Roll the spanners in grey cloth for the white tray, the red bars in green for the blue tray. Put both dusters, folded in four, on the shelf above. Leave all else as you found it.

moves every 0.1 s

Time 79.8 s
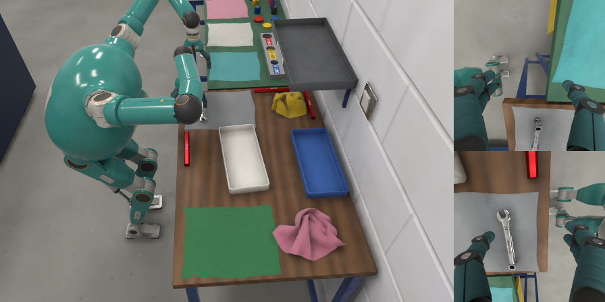C548 R459739535500600500400500495116t500433646i512566647m488566647e468682461 L461743609500600501600500505112t500565647i512436647m488437647e419672669

R500501498t500503500i500495500m500495500 L499500486t500498499i500503499m500503499
R500502498t500503500 L499500485t500497500i500504500m500504500
R500502497t500503500i500496500m500496500 L498500485t500497500i500505500m500504500
R500502497t500507500i500496500m500496500 L498500485t500496500i500505500m500505500e509492491
R500501498i500495500m500496500 L498500485i500505500m500505500
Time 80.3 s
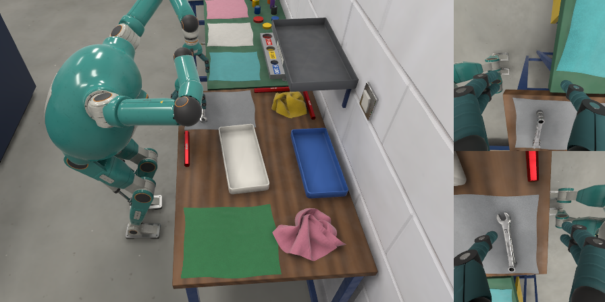C548 R459740534500600500400500495104t500439646i512560647m488560647e468683460 L460743600500600501600500506101t500561646i512443647m488443647e425668665

R500501498t500506500i500495500m500495500 L499500485t500492500i500505500m500505500
R500502498t500501500i500495500m500495500 L499500485t500497500i500504500m500504500
R500502498t500505500i500495500m500495500 L499500485t500493500i500505500m500505500
R500502497500499500500t500504500i500495500m500495500 L498500485t500501500i500502500m500502500
R500502497t500506499i500495500m500495500 L498500485t500497500i500505500m500505500
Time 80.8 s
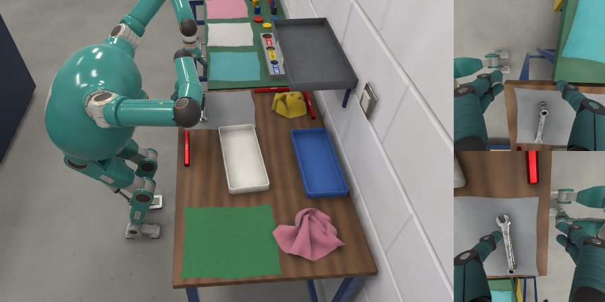C548 R459741532500600500400500494089t500446646i512552647m488553647e468684458 L459743592500600501600500506088t500554646i512449646m488449647e431666659

R500502498t500501499i500495500m500495500 L498500485t500497500
R500502498t500506500i500495500m500495500 L499501486500499500500t500491500i500505500m500505500
Rt500502500i500495500m500495500 L499501486t500496500i500505500m500505500
R499502498t500507500i500495500m500495500 L499500485t500493500i500505500m500505500e508492487
R499502498t500502500i500495500m500495500 L498499485499500500500t500499500i500505500m500505500
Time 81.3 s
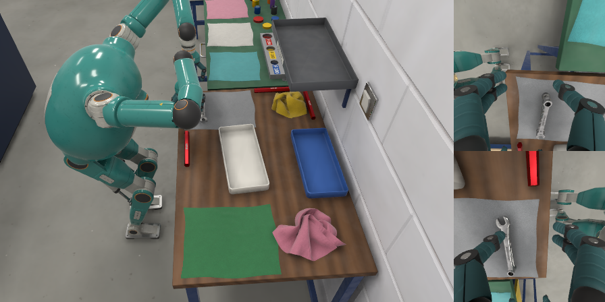C548 R459742532500600500400500494078t500451646i512546647m488546647e467684457 L458743585500600501600500507076t500548646i512455646m488455646e436663652

R500502498t500507500i500495500m500495500 L498500485t500494500i500505500m500505500
R500502499t500502500i500495500m500495500 L499502485t500501500i500502500m500502500
R500503499t500507500i500495500m500495500 L499503487t500496500i500504500m500504500
R500503498t500504500i500495500m500495500 L499503489t500496500i500505500m500505500
R500503498t500505500i500495500m500495500 L499503491t500491500i500505500m500505500
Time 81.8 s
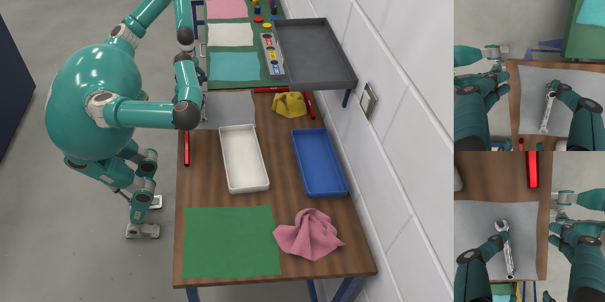C548 R459744530500600500400500494062t500459646i512538647m488539647e467685456 L457744577500600500600500506065t500543646i512461646m488461646e441661646

R500504498t500505500i500495500m500495500 L499504493t500495500i500505500m500505500
R500505498t500505500i500495500m500495500 L500504494t500495500i500505500m500505500
R500506499t500505500i500495500m500495500 L500505495t500495500i500505500m500505500
R500506499501499500500t500505500i500495500m500495500 L499505495t500495500i500505500m500505500
R500506499t500505500i500495500m500495500 L499506495t500495500i500505500m500505500
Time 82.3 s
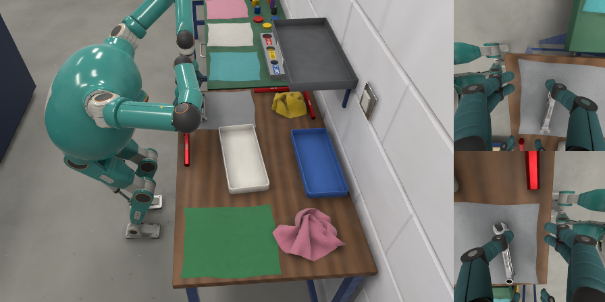C548 R459746530500600500400500493049t500466646i512531647m488532647e467687455 L457746573500600500600500506049t500534646i512468647m488468647e444662642

R500505499500500500500t500505500i500495500m500495500 L499506495t500494500i500505500m500505500
R500506500t500505500i500496500m500495500 L500506495t500494500i500505500m500505500
R500506500t500505500i500495500m500495500 L500506495t500494500i500505500m500505500
R500506499t500505500i500496500m500495500 L500506495t500498499i500501500m500501500
R500505499t500503499i500498499m500498499 L500505495t500495498i500503499m500503499
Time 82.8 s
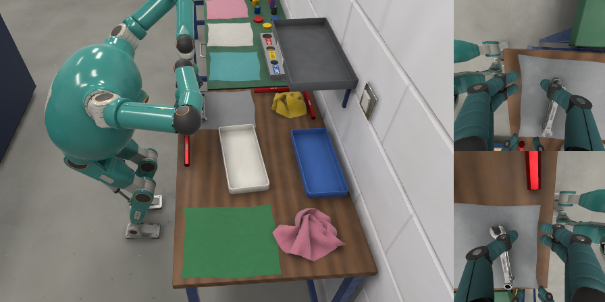C548 R459749529500600500400500493034t500473646i512525647m488525647e468689455 L457750571500600500600500506035t500527646i512475647m488475647e446663639

R500503499t500506499i500495499m500495499 L500503497t500499500i500501500m500501500
R500501500t500502500i500498500m500499500 Lt500496500i500503500m500503500
Rt500504499i500497499m500497499 Lt500494499i500504499m500504499
Rt500499501i500501501m500501501 Li500505499m500505499
R501501499 L500501501t500501500i500500501m500500501
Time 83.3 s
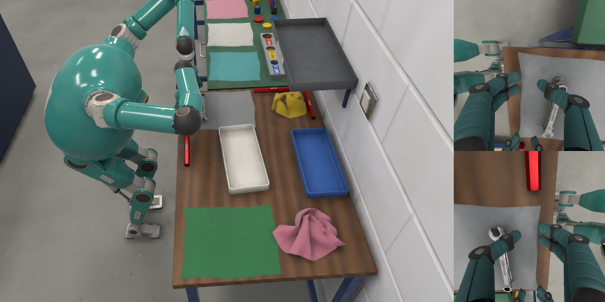C548 R459750529500600500400500493026t500478645i512521646m488522646e468689455 L457750570500600500600500506025t500520644i512479646m488479646e447663638

R502502497 L501503503i500498501m500498501
R503504494t500499500 L502504506t500504501i500498501m500498501
R504506491 L503505508t500502501
R504506491 L504506508
R503505494 L503506505
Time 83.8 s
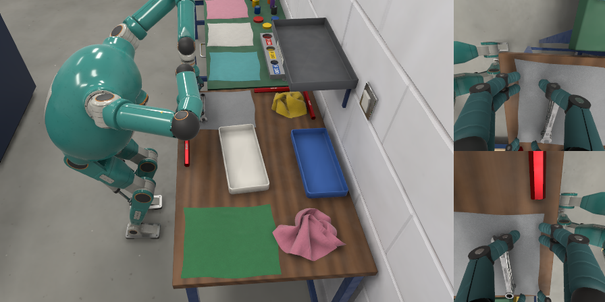C548 R461753526500600500400500493030t500476646i512523647m488523647e466691451 L458753573500600500600500506030t500524645i512477647m488477647e447665641

R501505497 L502505503
R500505499 L500504502
R500504499 L500504501
R500504500 L500505500
R500504500 L500505499
